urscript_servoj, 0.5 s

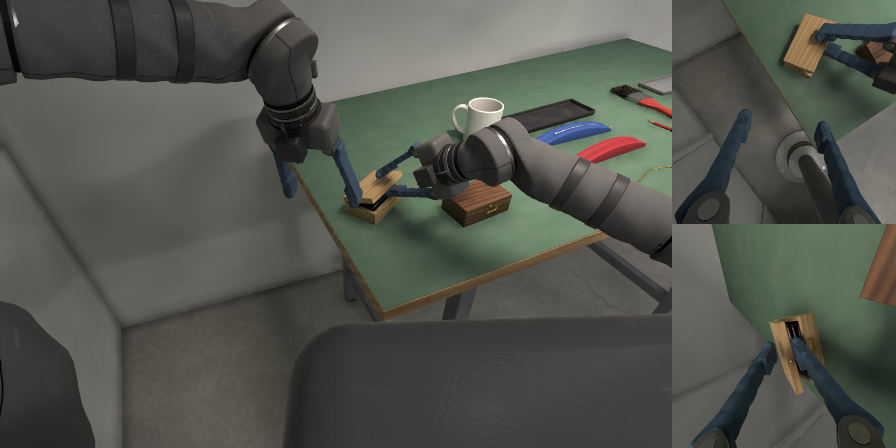R joints 54 18 -61 83 -151 54 -91, 705 57 62, 59 55 -59, -43 -40 -81, 22. L joints 114 44 -118 108 -106 70 -157, 565 180 146, 26 -14 -96, -34 -94 5, 94. Camera 42 143 529, 76 3 -65, 0 -100 -4
servoj([0.9445, 0.3182, -1.0588, 1.4538, -2.6407, 0.9491, -1.5929]) # right
rq_move(209) # right
servoj([1.9864, 0.7629, -2.0626, 1.8895, -1.8513, 1.2255, -2.7324]) # left
rq_move(62) # left

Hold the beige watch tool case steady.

servoj([0.9033, 0.3554, -1.0513, 1.4985, -2.6497, 0.9217, -1.5814]) # right
servoj([1.7676, 0.6549, -2.0538, 1.6990, -1.9416, 0.9064, -2.8035]) # left
rq_move(68) # left
